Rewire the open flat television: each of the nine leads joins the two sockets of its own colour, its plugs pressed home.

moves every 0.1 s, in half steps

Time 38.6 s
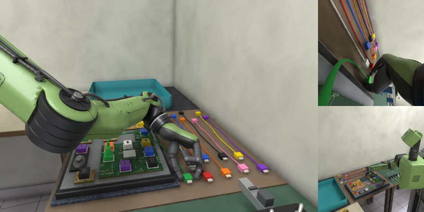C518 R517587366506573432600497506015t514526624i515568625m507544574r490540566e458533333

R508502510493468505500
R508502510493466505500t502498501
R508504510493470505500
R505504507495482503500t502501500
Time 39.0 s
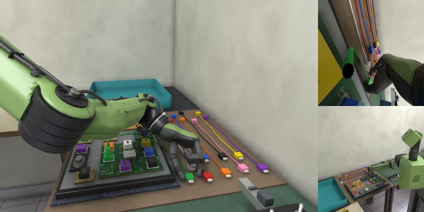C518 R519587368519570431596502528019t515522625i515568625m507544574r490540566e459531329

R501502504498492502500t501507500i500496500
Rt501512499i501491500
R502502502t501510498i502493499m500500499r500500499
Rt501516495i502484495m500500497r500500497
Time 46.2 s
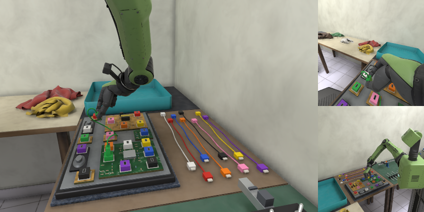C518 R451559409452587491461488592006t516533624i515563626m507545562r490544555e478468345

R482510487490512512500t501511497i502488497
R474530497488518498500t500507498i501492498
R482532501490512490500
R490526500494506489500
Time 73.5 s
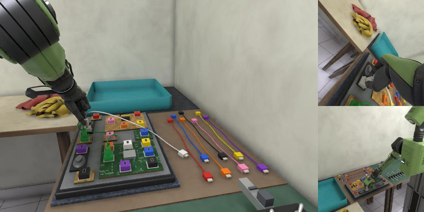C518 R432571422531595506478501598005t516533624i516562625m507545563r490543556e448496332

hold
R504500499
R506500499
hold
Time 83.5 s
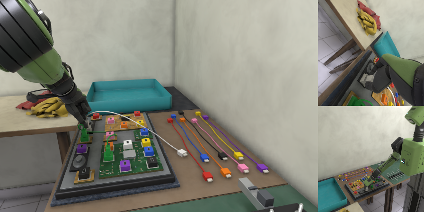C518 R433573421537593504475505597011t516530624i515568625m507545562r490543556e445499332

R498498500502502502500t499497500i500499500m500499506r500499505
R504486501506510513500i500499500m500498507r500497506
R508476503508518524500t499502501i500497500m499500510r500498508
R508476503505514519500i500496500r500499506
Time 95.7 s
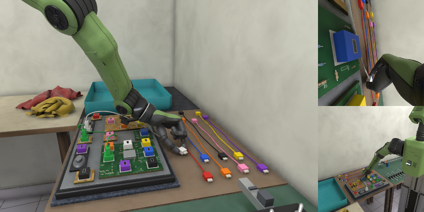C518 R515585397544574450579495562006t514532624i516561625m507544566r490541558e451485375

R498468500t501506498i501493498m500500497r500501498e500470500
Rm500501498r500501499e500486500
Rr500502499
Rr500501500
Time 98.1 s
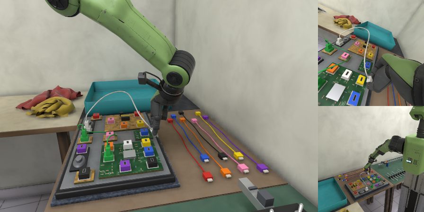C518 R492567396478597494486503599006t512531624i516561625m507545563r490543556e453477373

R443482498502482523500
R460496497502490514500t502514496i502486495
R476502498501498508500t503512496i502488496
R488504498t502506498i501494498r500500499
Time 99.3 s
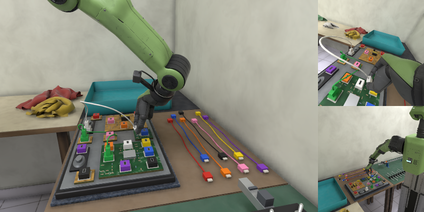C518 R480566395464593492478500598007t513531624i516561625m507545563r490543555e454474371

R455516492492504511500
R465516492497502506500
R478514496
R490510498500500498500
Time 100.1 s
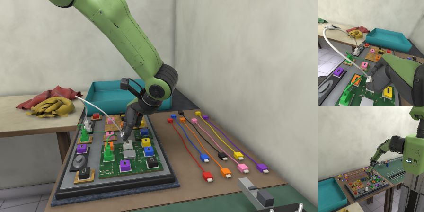C518 R472570393460591489480503598007t513530624i516561625m507545563r490543555e454473368

R504502501501500496500
R506502501t501508498i500493498r500500501
R506502503t501510497i501491497
R506502501500500498500t501512497i502489497
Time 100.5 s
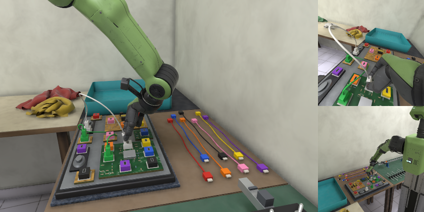C518 R473570394461592490480503598007t514531624i516561625m507545563r490543556e454473368

R508502501t501514496i502487496
R508502503500500498500t501516495i502486495
R508502503501502496500t501517495i502484494
R510502502
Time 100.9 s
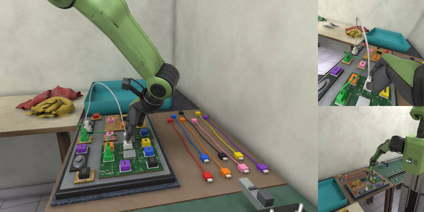C518 R475571394463592490481503598007t513531624i516560625m507545563r490543556e454474369

R508502499501500496500
R506502501
R502502500
R500502500
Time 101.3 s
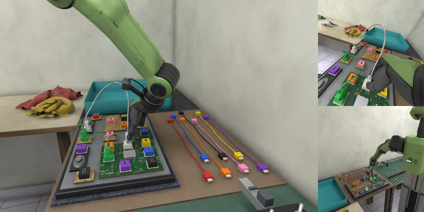C518 R476571394464593491481503598006t513531624i516560625m507545563r490543556e454474369

R498502500500500502500
R498502500
R498502500
hold
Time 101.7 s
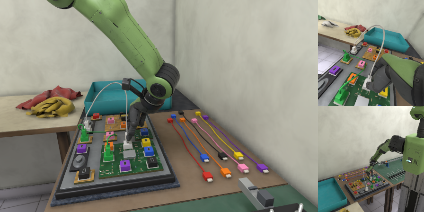C518 R475571394464593491481503598006t513531624i516560625m507545563r490543556e454474369

hold
hold
hold
hold
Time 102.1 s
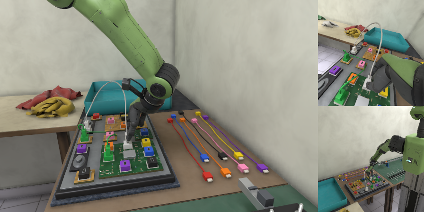C518 R475571394464593490481503598006t513531624i516560625m507545563r490543556e454474369

hold
Rt502525491i503477490
Rt503531487i505472486
R500502500502498500500t504531487i502472486
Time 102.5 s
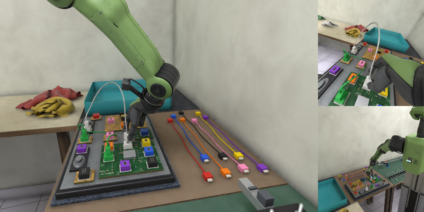C518 R475571394463593491481502598004t508533623i521559624m507545563r490543556e454474369

R499502504508494499500t508531487i498472485
R501504504508498499500t512531487
R502506502503510507500
R502506498500516510500i504473486
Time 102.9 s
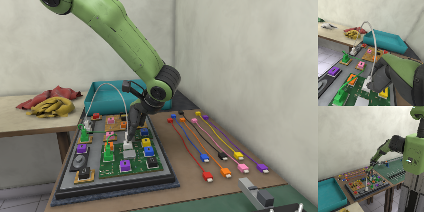C518 R475571395461592495484498599006t511531624i517559624m507545563r490543556e452476369

R501506492501506504500
R500506490503492494500
R497504491502480488500
R496504497500484488500
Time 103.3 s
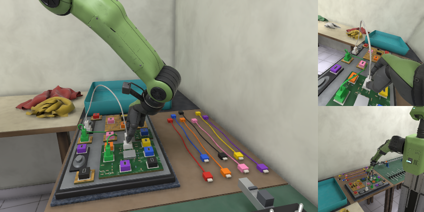C518 R475571394465594494476498597006t514531624i517559624m507545563r490543556e452477368

R499504508498498498500
R498506510499508504500
R497506506501508506500
R498506502501506504500
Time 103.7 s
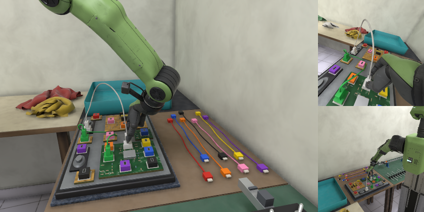C518 R475571394464593495481498598006t515531624i517559624m507545563r490543556e452476368

R501508496499506504500
R501508496498504502500
R496508499500498498500
R495506503501496496500
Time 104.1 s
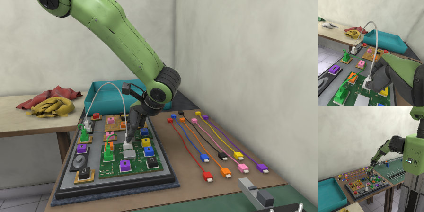C518 R476571394464593495481498598006t515531624i517559624m507545563r490543556e452478368

R495506503
hold
hold
Rt503533485i504473487
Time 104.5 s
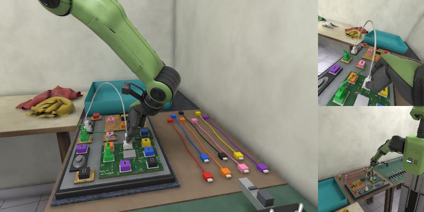C518 R476571394464593495480498598006t515531624i517559624m507545563r490543556e452477368

hold
hold
hold
Rt504536483i505471485
Rt504537483
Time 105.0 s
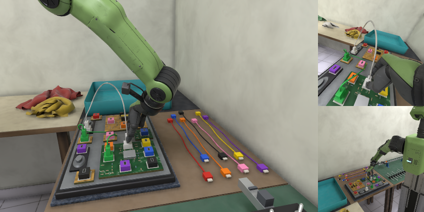C518 R475571394464593495480498598006t515531624i516559624m507545563r490543556e452477368

R498508502495498495500
R498510502489498492500i505470485
R497510508489502496500
R494510513492506501500
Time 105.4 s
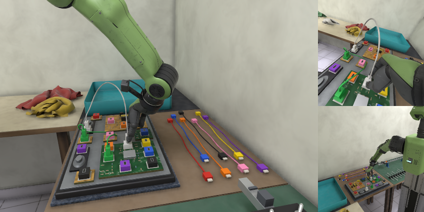C518 R476572394467594490479503598006t514531624i517559624m507545563r490543556e454473369

R496510510497510504500
R497510504501510504500
R494510499502500498500
R494510497501488492500
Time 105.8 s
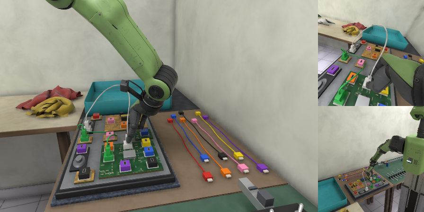C518 R475573394465593489484505599006t514531624i516559624m507545563r490543556e454474368

R496510499
R495510503502498498500
R495510503502502500500
hold
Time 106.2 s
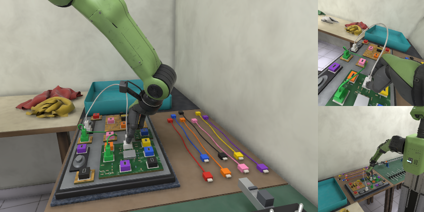C518 R475573394468594489480505598006t515531624i516559624m507545563r490543556e454473368

hold
hold
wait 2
R498508502t502519494i503484494
R498506502500500500500t500499500i500499500
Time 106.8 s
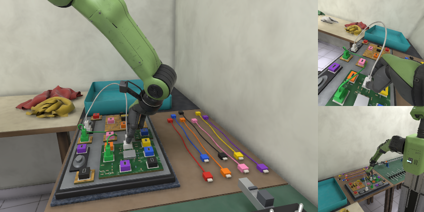C518 R475573394468594489480505598006t515531624i516559624m507545563r490543556e454473368

R500504500t500498500i500501500
R500502500t499498500i499503500
Rt499498500i499504500
R500492498500498500500t500496500i500506500m500500502r500499502
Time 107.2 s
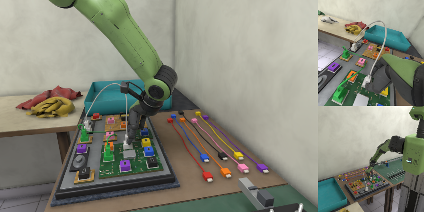C518 R476573394467594489480505598012t515527624i516563625m507545563r490543556e454473368

R508470501498490502500i499505501m500497504r500498506
R519446507496482501500t501498500m499498508r500497507
R539428519496478501500t500501500i499502501m499499507r500498506
R558418530498478498500t500501500i500501500m500500503r500499504
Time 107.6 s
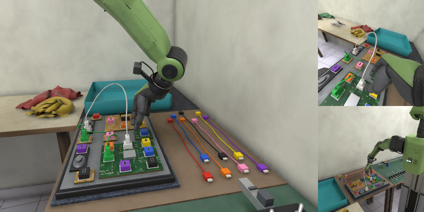C518 R482561397469593482467507594015t515525624i515568626m506542571r490540564e458467373

R572432543500482486500m500500502r500500503
R578454552501488472500m500500502
R574496556501496460500
R564534554498504453500m500501502
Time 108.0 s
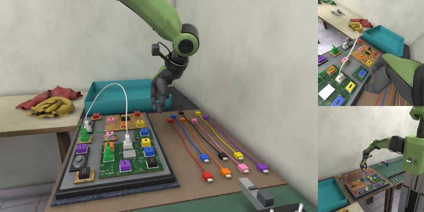C518 R499555408492598480463515592015t515525624i515568625m506542572r490540566e460462382

R551556547497512449500
R544560540497516449500
R535556533497516449500m500501501
R528548527496516451500
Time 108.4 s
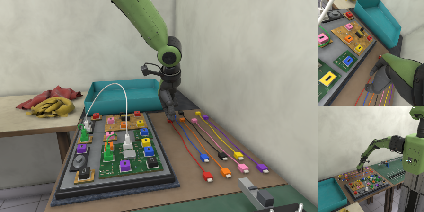C518 R509567416526594477482528594016t515525624i515568625m506543574r490540566e460460385

R523534520495518450500
R516522515495518450500
R510508512496518451500
R503496507496518451500
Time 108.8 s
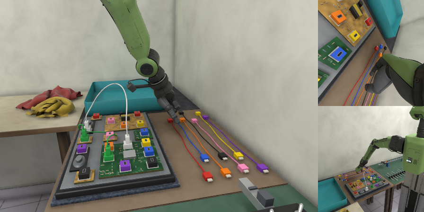C518 R513569418554578469506533594016t515525624i515568625m506544574r490540566e460460386

R498484500496518451500
R494472497498520451500
R500460500503524450500
R503450505505530446500
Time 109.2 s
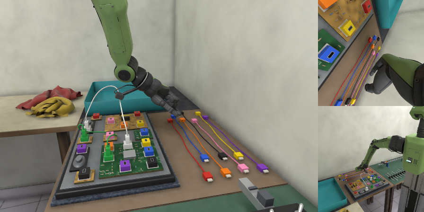C518 R513563418571558460529528592016t515525624i515568625m506544574r490540566e460460386

R501446504509536447500
R501446504511540451500
R514466511517546460500
R528492515525552472500
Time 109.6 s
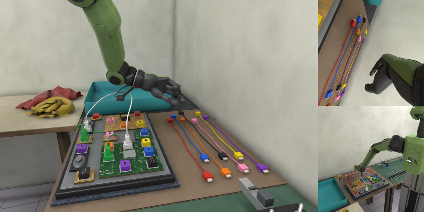C518 R515553419572538442561505579016t515525624i515568625m506544574r490540566e456470387

R523518510529556483500
R508534503526556490500
R498544500520540501500
R495546503515522507500
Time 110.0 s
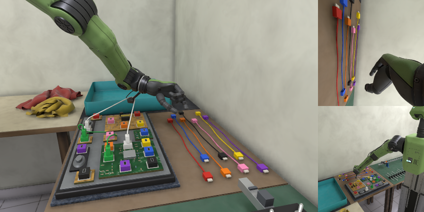C518 R516560418550547427585488551016t515525624i515568625m506544574r490540566e446486395

R500532510511512508500
hold
R504506513
hold
B500500499
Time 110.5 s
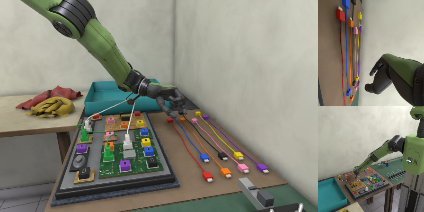C518 R515563418548550428586488550016t515525624i515568625m506544574r490540566e444488396

B500500490
B500500473
R505502507 B500500455
R508504501 B500500442
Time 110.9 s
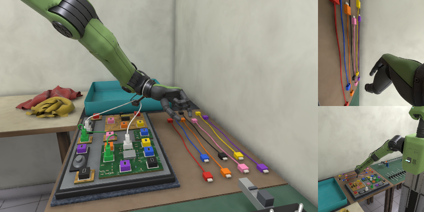C518 R520563408542550424590488542016t515525624i515568625m506544574r490540566e447489390

R507504497500506500500 B500500437
B500500439
R500502500500502500500 B500500449
B500500463
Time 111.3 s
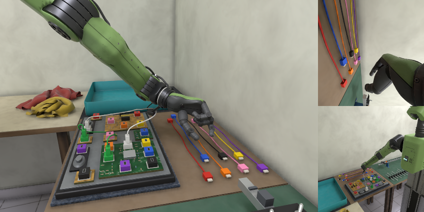C518 R529564376526551418597489523016t515525624i515568625m506544574r490540566e452489374

R499500504 B500500481
hold
R503500505
hold
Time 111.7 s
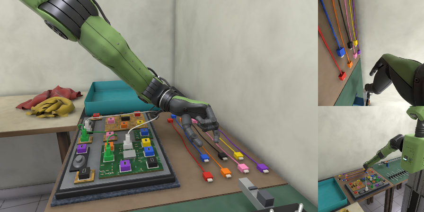C518 R529564370524550417597488521016t515525624i515568625m506544574r490540566e453489370

hold
hold
R500502500500500500500
R500514500e500514500
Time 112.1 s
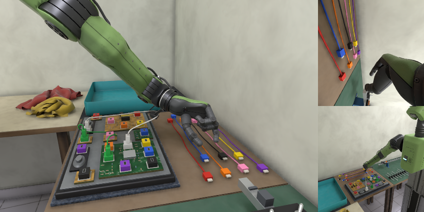C518 R529564370524550417597488521016t515525624i515568625m506544574r490540566e453489370

R502532500e499532504
R502546500e497546506
R502550502e497548506
R500544502e500544502
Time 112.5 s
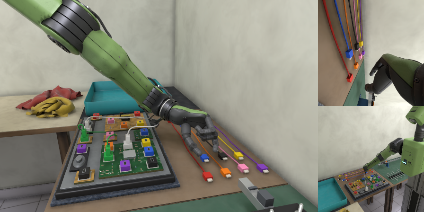C518 R529572370524551417597489521016t515525624i515568625m506544574r490540566e453497370

R500530500e500532500
hold
hold
hold
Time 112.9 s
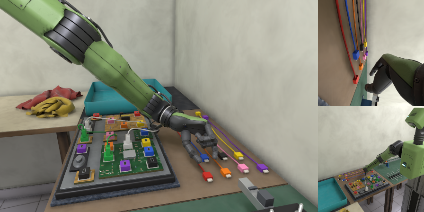C518 R529576370524550417597488521016t515525624i515568625m506544574r490540566e453502370

hold
hold
R498496500
R498488500e500488500
R500484500e500482502
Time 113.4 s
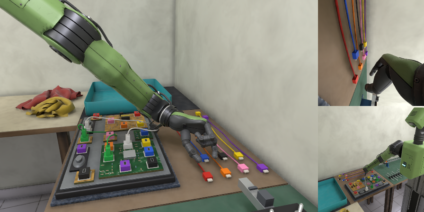C518 R529575370524550417597488521016t515525624i515568625m506544574r490540566e453501370

R500488500e500488502
hold
hold
R500478500495504493500
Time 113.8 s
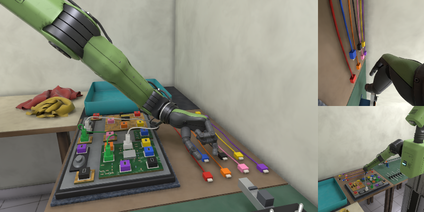C518 R529573370524550417597489521016t515525624i515568625m506544574r490540566e453499370

R500456498490506488500
R499466494495492491500
R498490489503480496500
R498514489508484501500
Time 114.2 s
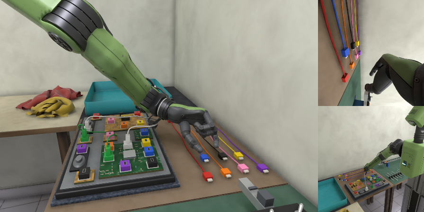C518 R529568369531546417595483526016t515525624i515568625m506544574r490540566e456494364

R499526496511494506500
R498522500
R500512502504500503500
R500506500
